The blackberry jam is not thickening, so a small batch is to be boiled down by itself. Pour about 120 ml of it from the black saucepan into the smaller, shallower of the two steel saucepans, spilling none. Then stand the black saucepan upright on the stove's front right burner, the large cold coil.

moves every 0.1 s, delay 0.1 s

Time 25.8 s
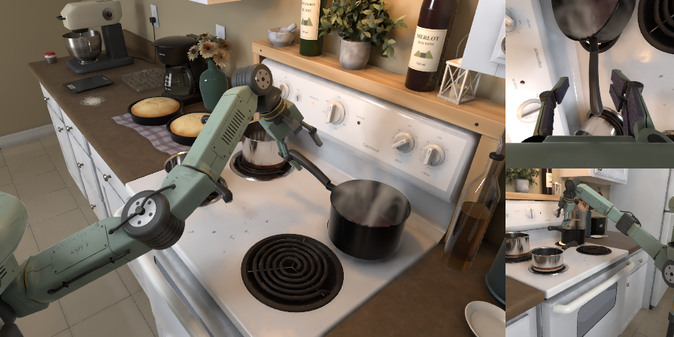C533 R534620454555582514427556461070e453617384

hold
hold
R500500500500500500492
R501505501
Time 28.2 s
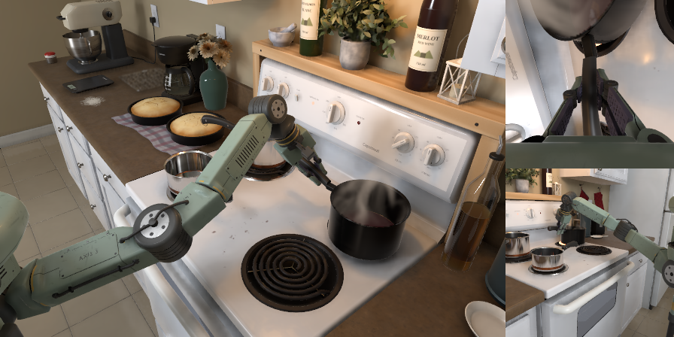C533 R543638456555582514426556462020e456626386

R495500496500495500500
R491499493500491500500
R488499490500488500500
R487499486500485500500
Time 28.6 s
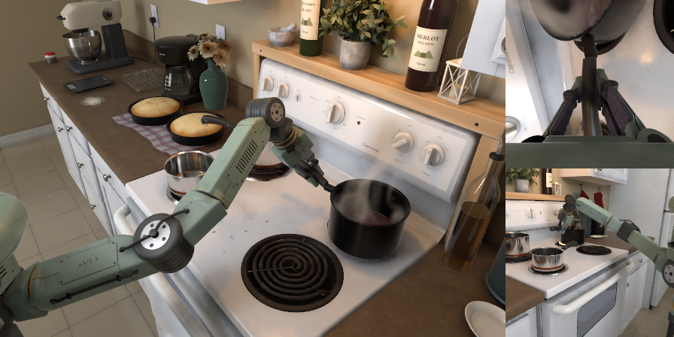C533 R540638454554582520431556455020e457627380

R486499484500483500500
R486499482500482500500
R487498481500482500500
R489498480500483499500
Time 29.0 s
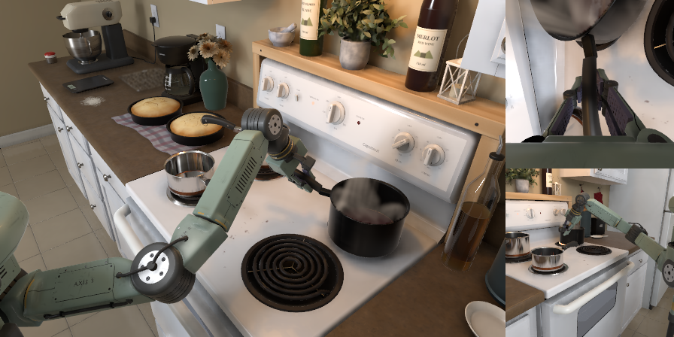C533 R534638447547582533444556439020e459632365

R490498480500483499500
R492498480500482500500
R494498479500482500500
R495499480500482500500
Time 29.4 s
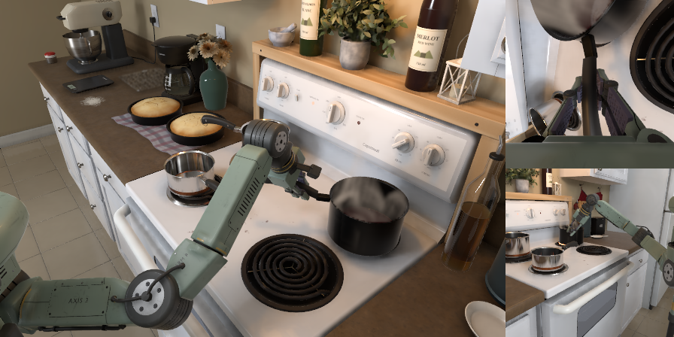C533 R531638438537582544462556427020e459636354

R496499479500482500500
R498499481500484500500
R500499482500486499500
R501500487500491499500
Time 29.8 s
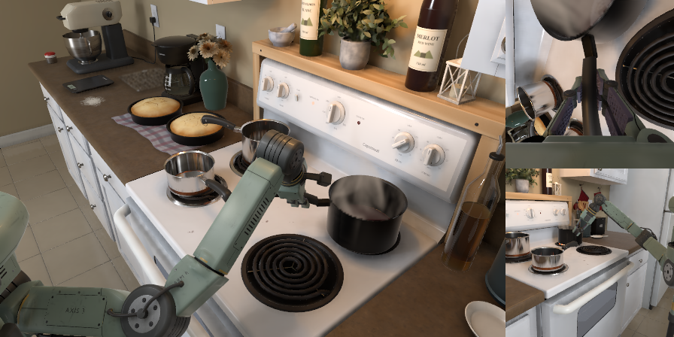C533 R529638430524582552482556419020e458639349

R501500492500494499524
hold
hold
hold
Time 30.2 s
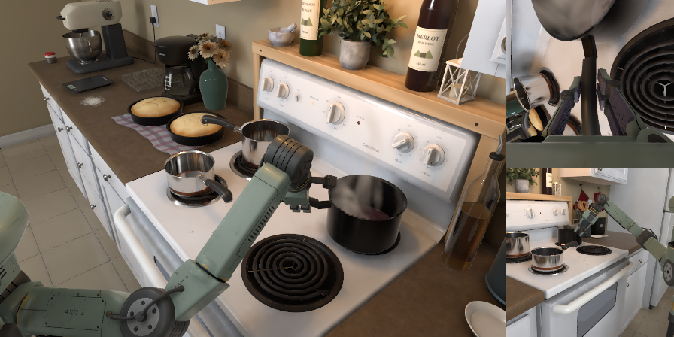C533 R529638427521582554489557418029e458639348

hold
hold
R500500500499500500512
R500499499498500499500
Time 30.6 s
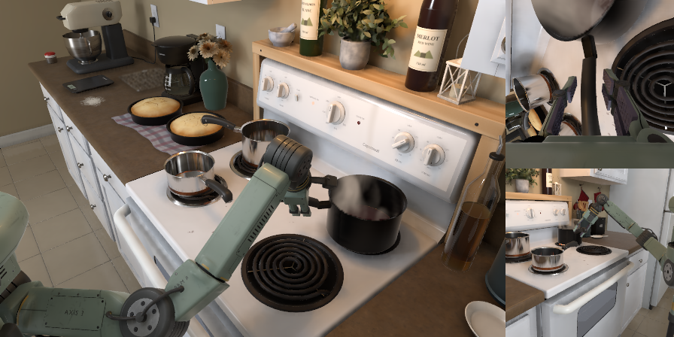C533 R529638427521582554489557418044e458639348

R500499499496500498500
R500498499491499496500
R501497500487499493500
R501495500486499491500
